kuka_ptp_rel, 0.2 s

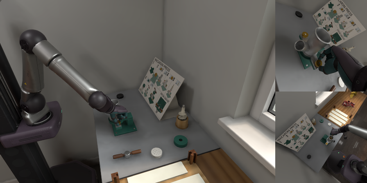R joints 33 25 -3 108 53 47 -109, 475 -155 101, 0 -1 -100, 81 58 0, 6, tips 5 32 125, 21 63 126, 7 44 70, -10 40 63, -22 40 56. Torso joints 613. Base. Camera 403 -882 700, 22 84 -50, 96 -28 -5

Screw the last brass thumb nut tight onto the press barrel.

GRIP(0.0)
SET_thumb({thumb_x 1.5, thumb_y 1.2, thumb_z -1.0})
